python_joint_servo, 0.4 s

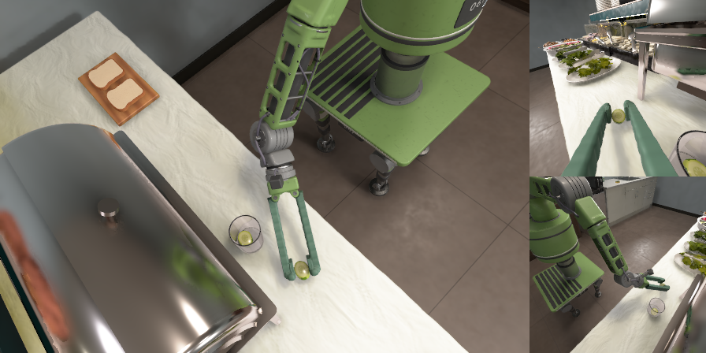R joints 86 83 64 -80 -44 -140, 349 -803 67, 72 -45 -53, -52 -85 0, 32. Torso joints 96. Camera 507 -902 927, -41 21 -89, 66 74 -14
arm.servo_j([1.497, 1.441, 1.118, -1.394, -0.769, -2.451])
arm.gripper.move(0.032)
torso.move(0.096)

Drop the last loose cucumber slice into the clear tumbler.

arm.servo_j([1.530, 1.329, 1.159, -1.579, -0.692, -2.268])
